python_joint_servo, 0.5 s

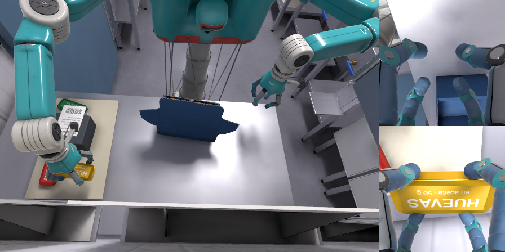R joints 83 54 -95 49 107 -70 -24, 609 -433 1004, 9 -2 -100, 83 55 7, 62, tips 0 -38 123, 38 0 123, 0 38 123, -38 0 123. L joints 79 59 -76 123 -94 79 116, 385 175 1035, 7 -7 -99, 81 58 2, 44, tips 0 28 123, 29 0 123, 0 -29 123, -28 0 123. Torso joints 533. Base. Camera 790 -158 1649, -44 10 -89, 6 99 8
right.servo_j([1.442, 0.945, -1.653, 0.862, 1.863, -1.230, -0.421])
right.gripper.move(0.062)
right.move_thumb(0.000, -0.038, 0.123)
right.move_index(0.038, 0.000, 0.123)
right.move_middle(0.000, 0.038, 0.123)
right.move_ring(-0.038, 0.000, 0.123)
left.servo_j([1.382, 1.025, -1.319, 2.143, -1.638, 1.372, 2.029])
left.gripper.move(0.044)
left.move_thumb(0.000, 0.028, 0.123)
left.move_index(0.029, 0.000, 0.123)
left.move_middle(0.000, -0.029, 0.123)
left.move_ring(-0.028, 0.000, 0.123)
torso.move(0.533)
base.move(0.000, 0.000, 0.000)

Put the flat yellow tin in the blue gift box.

right.servo_j([1.550, 1.189, -1.710, 1.398, 1.795, -1.196, -0.117])
right.gripper.move(0.047)
right.move_thumb(0.000, -0.010, 0.112)
right.move_index(0.000, 0.000, 0.106)
right.move_middle(0.000, -0.001, 0.105)
right.move_ring(0.001, 0.000, 0.105)
left.servo_j([1.384, 1.027, -1.317, 2.146, -1.636, 1.373, 2.030])
left.move_index(0.030, 0.000, 0.124)
left.move_ring(-0.029, 0.000, 0.123)
torso.move(0.532)
